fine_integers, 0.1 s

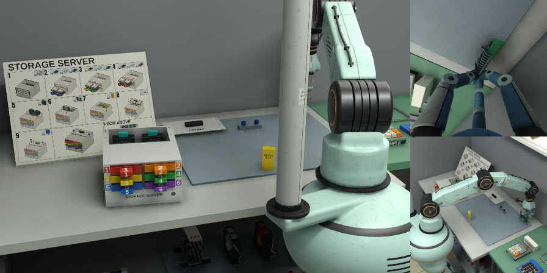R 599 -308 88, 1 1 -100, 99 -16 0, 0, tips 0 -7 145, 5 4 145, -5 4 145. Base. Camera -859 803 763, 81 -41 -43, -44 -90 2
59861,-30819,8797,-23948,-20321,-133,0,0,-666,14516,472,407,14518,-464,406,14529,0,0,0

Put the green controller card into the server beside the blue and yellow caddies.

59579,-30062,11197,-23938,-20311,-124,5577,0,2855,11466,-3428,-1986,9617,3434,-1985,9533,-3,-1,0
